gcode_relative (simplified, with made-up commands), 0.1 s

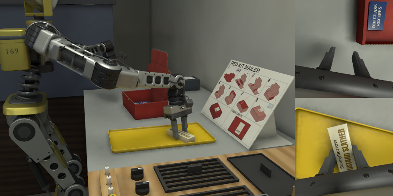R 536 -383 22, 7 -16 -98, -93 -36 0, 39. L 401 176 114, 23 -4 -97, -21 -98 0, 42. Base. Camera 106 -1294 465, 29 91 -28, 95 -31 -1

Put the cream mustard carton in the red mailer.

T1 G91 G1 X0.0 Y0.0 Z5.0 A0.0 B0.0 C0.0 S34.4
